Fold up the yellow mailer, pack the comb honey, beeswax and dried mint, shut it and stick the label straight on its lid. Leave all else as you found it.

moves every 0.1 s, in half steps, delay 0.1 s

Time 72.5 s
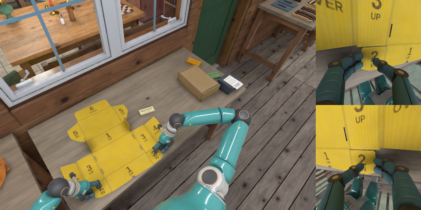C552 R511746364465591476575542551022t500481645i512520647m488520647e606685376 L436745312535591523575458551021t500519646i512480647m488480647e390696228

R501484498480500528500 L499484497520500472500m500505499
R498476499479500530500i500494499m500494499 L502476501521500470500i500506499
R495470497478500532500 L506470505522500468500i500507498m500507498
R486466491478500532500i500492498m500491498 L513466510523500469500i500508498
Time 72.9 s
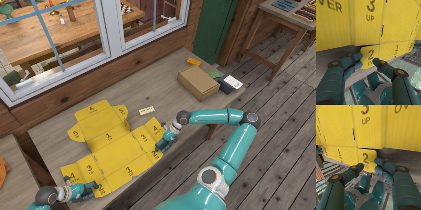C552 R511740364449578464564562544025t500481645i512523648m488523648e613680370 L435740312552578535564438544024t500519646i512478648m488478648e392693218

R479464484478500532500i500490497m500490497 L519464516523500469500i500510497m500510497
R469466477479500530500i500488497m500488497 L530466521521502470500i500511497
R460474472480500528500i500489498m500489498 L538476527518502471500i500509499m500508499
R458484472484500521500i500497500 L540484528513500477500i500502501
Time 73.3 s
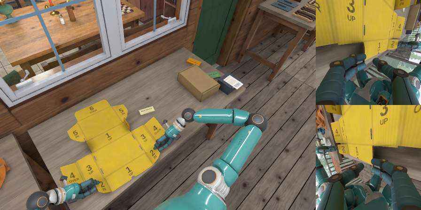C552 R507732361434561455550579535011t500481645i512509644m488510643e615679367 L440732315566561545551421534010t500519646i512491643m488491643e393694215

R462490473489500515500i500503502m500502502 L538490527509500486500i500497503m500496503
R462496473i500507503m500506503 L539496525i500493504m500493504
R462504473499500502500i500509504m500508504 L539504525i500491504m500491504
R461512471503500493500i500511504m500510504 L542512528496500505500i500489504m500489504e489512541
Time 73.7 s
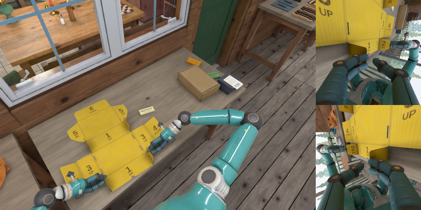C552 R499730356431555453545584531013t500481645i512512645m488511645e611683372 L448730320569555547546417531013t500519646i512489645m488488646e391698220

R459514470508500488500m500509503 L541514530492500512500i500491503m500494501e490506555
R461518471513500482500i500503500m500507502 L540518528487500518500i500493502e491506566
R462524473517500477500m500506501e433514539 L539524525483500523500i500494501e494498574
R465528477519500474500e424510539 L537530524481500526500e497498582
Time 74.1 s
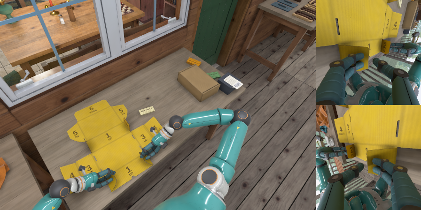C552 R490735350439567458555574538020t500481645i512518647m488519647e600687380 L457734326561567541556426538020t500519646i512481648m488482647e390699234

R468532478519500474500 L532532522481500526500e501498582
R475536484518502475500 L525534518484500525500i500499500e505500575
R481530489516502479500m500501500 L517530515485500522500e506498562
R490522493511502485500m500499500 L512522508491500515500i500501499e506496543
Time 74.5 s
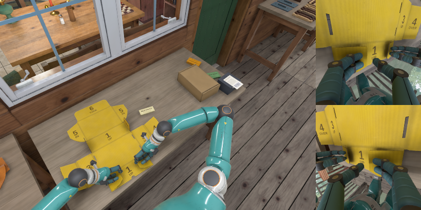C552 R485742346453582468567557547021t500481645i512518647m488521647e584690387 L462742330547582532568443546021t500519646i512479648m488482647e391699251

R495512497506500492500 L505512503494500508500
Li500501500
L500504500
L500504500500500500500
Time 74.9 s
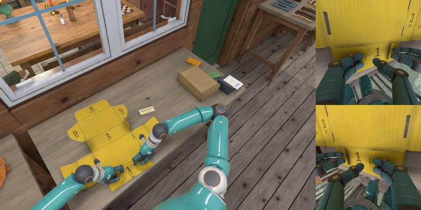C552 R484743346456585470570553548019t500481645i512517646m488518646e581689387 L462743330544585530570447548019t500519646i512482646m488483647e391698254

Li500500501
hold
Li500499501
L502502501
hold
Ri500501501 Li500498501
Re501520503 Le500504500
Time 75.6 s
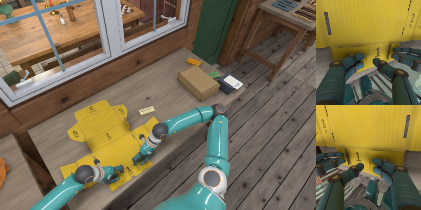C552 R484743346456585470570553548019t500481645i512517646m488518646e581689387 L462743330543585530570447548018t500519646i512483646m488483646e391698254

R498504499e498540504 Lm500498501
Re498548504 Li500497501
Re501548503
Re499550502
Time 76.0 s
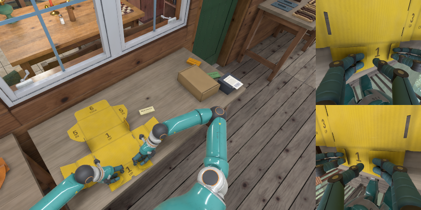C552 R484743346456585470570553548019t500481645i512517647m488518647e581698388 L462743330544585530570447548019t500519646i512482647m488482647e391698254

Ri500502500e497554501
Re494556499
R498504499e490558498
Re491562496
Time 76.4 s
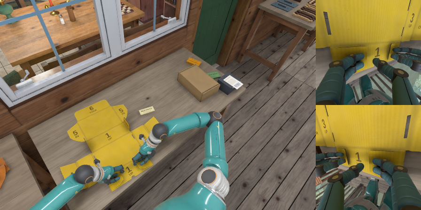C552 R484743346456585470570553548019t500481645i512518646m488517646e579709388 L462743330544585530570447548019t500519646i512483647m488483647e391698254

Ri500502501m500503501e486564493
Rt500498500i500504501m500505501e483566490 Lt500501500i500496501m500497501
R502488501500500500500t500490500i500514501m500515501e481536493 L498488499t500510500i500486500m500487500
R505468503501500498500t500481500i500525500m500526500e488500501 L495468496497500501500t500518500i500475499m500476499
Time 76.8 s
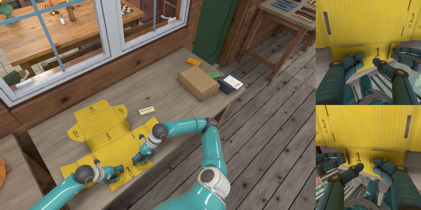C552 R484742346456585470570553548025t500479645i512521647m488521647e576720387 L462742330544585530570447548024t500521646i512479647m488480647e391698254

R509440504506500492500t500475500i500528499m500535497 L492440494494500508500t500525500i500466498m500473499
R510420507513500482500t500473500i500526499m500541494 L489420495487500518500t500527500i500460495m500474500
R511426510516496485500t500480500m500524498 L491426505485500522500t500524500i500474498m500479500
R511446510518490495500i500509500m500505501 L495446515485500522500t500516499i500491500
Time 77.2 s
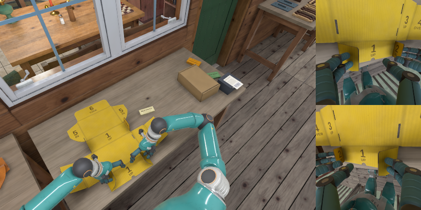C552 R487728347464590477574543552090t500449646i512551647m488562644e568710389 L460728329534591523575459551089t500550646i512440644m488449647e393688259

R513466510516486508500m500493503 L498470528486500520500i500502502
R514480509514482518500m500492502 L499488539488500516500i500505502
R513490510513480524500 L499498544489500515500
R513492510514478526500 L499500544491500515500
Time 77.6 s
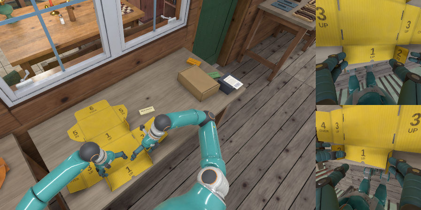C552 R489722350457588483562543566093t500445646i512554647m488555647e573708389 L459724337522597514580474554099t500558645i512442646m488443647e400683273

R513490510515478525500 L499498544491500515500
R513490510513478524500 L499498544491500515500e537478553
R511490510513480524500 L499498544491500515500
R511492510513480524500 L501496545491500515500
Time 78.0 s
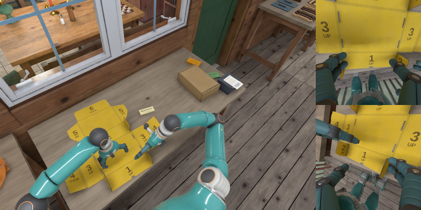C552 R492720352444581484542545579093t500445646i512554647m488555647e584710387 L459724346511599507582487556099t500558645i512442646m488443647e408679284

R511492510513480524500 L500498542491500515500
R512492512514478526500 L500498542491500515500
R509494509514478526500 L500502533492500512500
R507498503513480524500 L502508523496500509500
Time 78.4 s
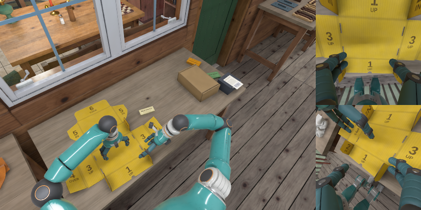C552 R494718354432571483520541589093t500445646i512554647m488555647e595715383 L459723354500600500583500556099t500558645i512442646m488443647e417677294

R503504499513480524500 L503514512
R501506498513478524500 L506516507
R501508498513478524500 L505518504500500500500
R503508499515480525500 L505518503
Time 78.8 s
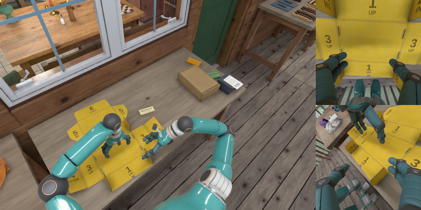C552 R494719354423560478499534594093t500445646i512554647m488555647e600726378 L460727356498600499583502556099t500558645i512442646m488443647e419679296

R503508499514480526500 L505516503
R502506496513480524500 L505516503
R501506498513480524500 L505518504
R501508498515478525500 L505518504
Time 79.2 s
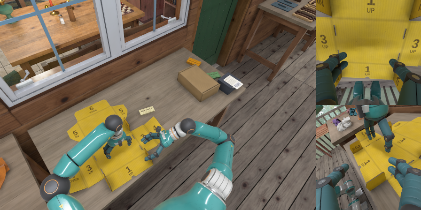C552 R495720353417548472480521596093t500445646i512554647m488555647e602739371 L461730357498600499583502556099t500558645i512442646m488443647e419680297

R501508498515478525500 L505516504
R501508498513480524500 L505516503
R501506498513480524500 L505518503
R501508498515478525500 L505518503
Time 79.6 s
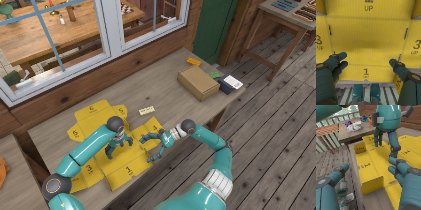C552 R495721353414536463463506593093t500445646i512554647m488555647e601749365 L462734358498600499583502556099t500558645i512442646m488443647e420682298

R501508498515478525500 L505516504
R501508498513480524500 L505516504
R501508498513480524500 L505518504
R500514500513480524500e466544473 L505520503
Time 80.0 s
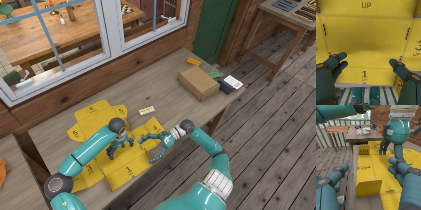C552 R495723352415525453450488586093t500445646i512554647m488555647e597758359 L463738359498600499583502556099t500558645i512442646m488443647e421684299

R500538500509484518500e472550460 L504524502
R498566499507492510500e492544450 L502532501
R498574499 L502532501
R500562500 L500526500
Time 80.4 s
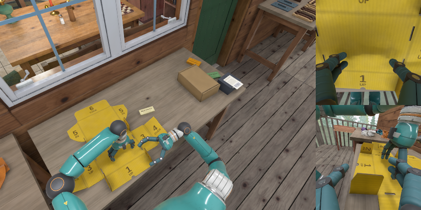C552 R495734352417520448445479581093t500445646i512554647m488555647e594767350 L464744359498600499583502556099t500558645i512442646m488443647e420688300

R500538500 L500514500
R500516500 L500506500
hold
hold
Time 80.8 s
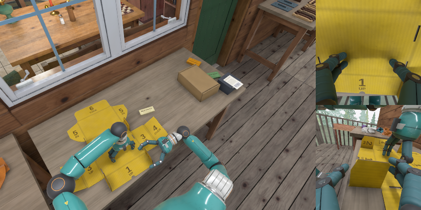C552 R495739352417520449445479581093t500445646i512554647m488555647e595769347 L464746359498600499583502556099t500558645i512442646m488443647e420689300

hold
L500504500
L500510500
L500514500
L500516500
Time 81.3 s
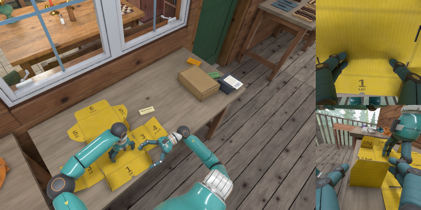C552 R495739352417520449445479581093t500445646i512554647m488555647e595769347 L464747359499600499583502556099t500559645i512442646m488443647e420689300

L500518500
L499520497
Lt500500501
Lt500500501
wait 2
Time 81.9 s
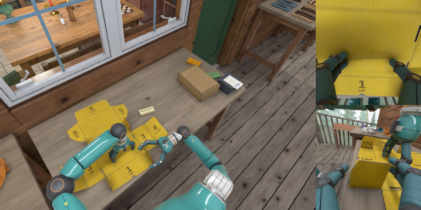C552 R495739352417520449445479581093t500445646i512554647m488555647e595769347 L464747359500600500583500556099t500559645i512442646m488442646e420690300

R493498510 L499522497t500500501
R486492520 L499524497
R483478527
R481466531 Li500501501
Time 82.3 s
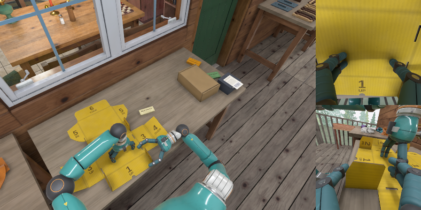C552 R493737356417520449445479581093t500445646i512554647m488555647e593767351 L464747359500600501583500556099t500559645i512442646m488442646e419690300

R478460534 Lt500500501
R473462538
R469468543500500500500t500503500 Lm500501501
R466476548t500505500
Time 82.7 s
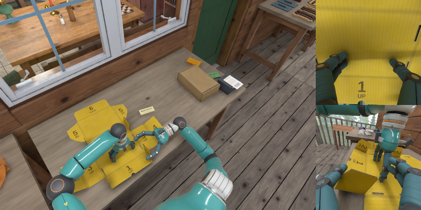C552 R488729363417520448445479581097t500441645i512554647m488555647e586762360 L464747360499600501582500557100t500559646i512442647m488443646e420690300

R465486550t500506501
R465494552t500506501 Lm500500501
R465504552t500506501 Lt500498501
R465510552t500506501
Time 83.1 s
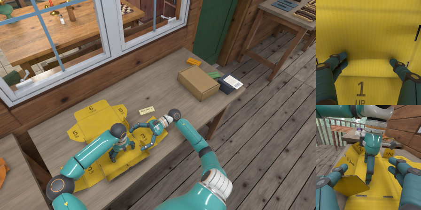C552 R481726373417520448445480581094t500444645i512554647m488555647e578758367 L464747360499600501582500557099t500559646i512443647m488443647e420690300

R470516541 Lt500498500
R477516529 Li500500499
R501502498498500499500 B500500500
Rt500501500 Lm500501500 B501500501
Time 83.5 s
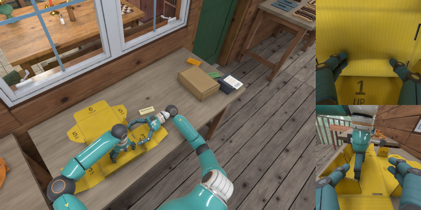C552 R479726377417520449445479581090t500448646i512554647m488555647e575756369 L465747359499600501582500557099t500559645i512443647m488442647e420690300

R504500495498500499500t500500501
Rt500499500
R499504502t500499500 Lt500497501m500501500
R497502505500500500500e506494505
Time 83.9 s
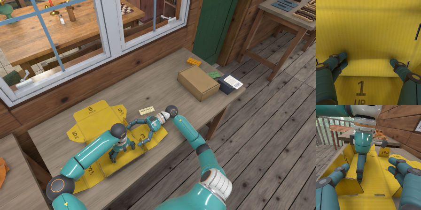C552 R479726376417521448445480581092t500446646i512554647m488555647e576756369 L464747359499600500582500557100t500560645i512443646m488442646e420690300

Rt500499500e517484510
R498504504e524480511
Re521484508 Lt500496501i500500501
hold
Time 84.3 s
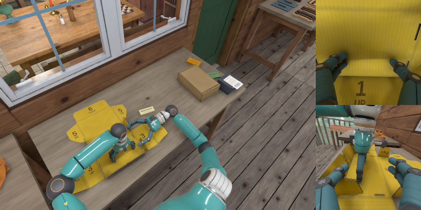C552 R479726376417521448445481581093t500444646i512554647m488555647e580753371 L464747359500600501583500556100t500559645i512442646m488442646e420690300

hold
Lm500502501
hold
R499502502500500500500e509490504
Re530468516 Lm500503501
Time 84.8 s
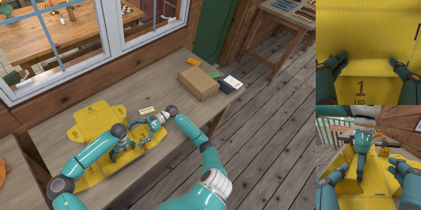C552 R479726376417521448445481581093t500444646i512554647m488555647e581751371 L464747359499600501583500556100t500559645i512442647m488441646e420690300

Re546448524
Rt500501499e548438525 Lt500496502
Re543434522
Rt500502500e535434521 Li500501501
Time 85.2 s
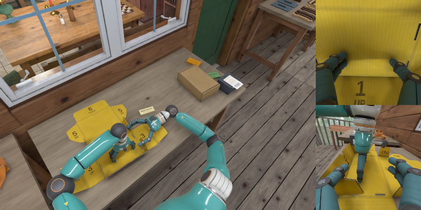C552 R479725376417521448445481581093t500444645i512554647m488555647e591739376 L464747359500600501583500556100t500559646i512442647m488442647e420690300

Re529434518 Li500501500m500504501
Re525434516
R500504504e520436514
Re513446510 Lt500495500
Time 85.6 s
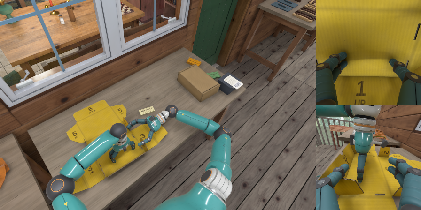C552 R479726376417521448445481581093t500445645i512554647m488555647e597724380 L464747359500600501583500556100t500559646i512442647m488442647e420690300

Li500501500
hold
hold
R496506505
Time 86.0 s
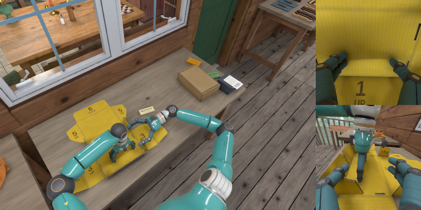C552 R479726376417521448445481581092t500445645i512554647m488555647e597721380 L464747359499600500583500556100t500559645i512442647m488442647e420690300

R491508509501498503500 Lm500505500
R485512513501496503500
R483514517503496504500e471530504
R484514515503496504500e475530502 Lm500505501
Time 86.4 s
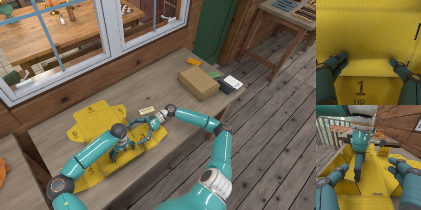C552 R477726379418520447443480580092t500446645i512554647m488555647e594724381 L464747359500600501583500556100t500559645i512442646m488442646e420690300

R488514512t500499500e480524500
R493512506502498501500
R497510501 Lt500494502i500502501
hold
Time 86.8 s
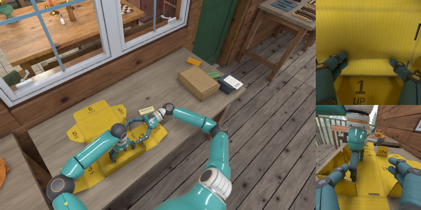C552 R476727380418521446442480579091t500446646i512554647m488555647e591726382 L464747359500600501583500556099t500559645i512442647m488442646e420690300

Rt500498500
R496506503t500503500i500496500m500496500
R490498511496498498500t500511500i500488500m500488500e483510503
R483488523490500493500i500488500m500488500e466514506 Lt500494501
R473480534481500489500t500509500i500488500m500488500
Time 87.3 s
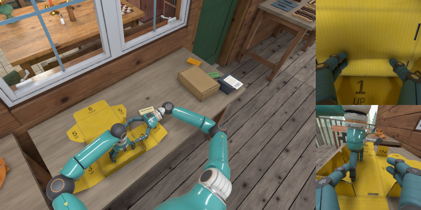C552 R474726382419521445442485580075t500454646i512546647m488546647e588727382 L464747359500600501583500556099t500559646i512442647m488442646e420690300

R468480540475500484500t500505500i500495500m500490500 Lm500505502
R466484544474500481500t500503500i500495500m500495500 Lt500494501
R465488546473500478500t500505500i500495500m500495500
R465492546473500478500t500502500i500497500m500498500 Lm500505501
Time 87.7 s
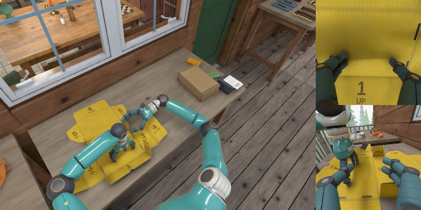C552 R468722391422520440441509580063t500459646i512539647m488538647e575724386 L465747360499600500583500556099t500559646i512443647m488442647e420690300

R465496546474502479500t500513498i500489499m500489499
R462510548474502479500t500502500i500498500m500498500
R464526549475500482500t500513498i500490499m500491499 Li500501500
R475542535482500487500t500497500i500503500m500504500
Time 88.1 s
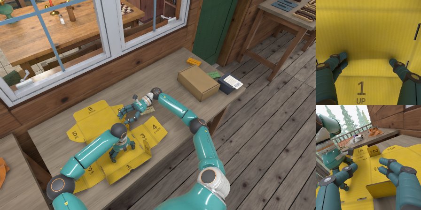C552 R460724401425519436444533576049t500466645i512532646m488532646e558721387 L465747360499600500583500556099t500559646i512443647m488443647e420690300

R488552516489502490500t500497500
R501552503494502495500t500494501
R509538491
R515508483499502502500
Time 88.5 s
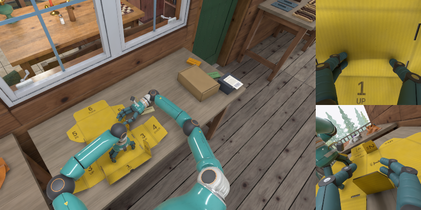C552 R460733402426518435446540574055t500464645i512535646m488536646e555725386 L465747360500600500583500556099t500559646i512443647m488443647e420690300

R517480477501502507500
R520470472500502509500
R522468468500502509500m500494500e559500501 Lt500494500i500500499m500505500
R524470463500502509500
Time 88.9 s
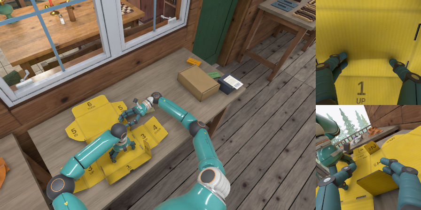C552 R463728397424515437445535576058t500463645i512535646m488542646e566726386 L465747359500600500583500555098t500558646i512443647m488442647e420690300

R526476459500502509500m500490500
R528482458500502509500m500489500
R529488456500502509500m500488500 Lt500495501i500500501
R530496455498500508500m500488500 Li500499501
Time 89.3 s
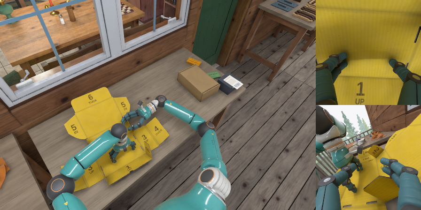C552 R469723388421510439444530577057t500463645i512535646m488539646e578727385 L465747359500600500583500555098t500558645i512443646m488442646e420690300

R532504455498500508500m500489500 Lt500495502m500505502
R531512457m500491500 Lt500496502
R528518458496500503500m500493500
R522518466m500496500 Lm500504501
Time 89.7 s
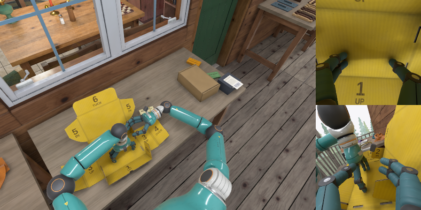C552 R475723379421507440443526578052t500463645i512535646m488530647e588730381 L465747359500600500583500555098t500558646i512442647m488443647e420690300

R517516477m500499500
R510512489m500502500
Rm500503500 Lt500497501m500503501
Rm500505500
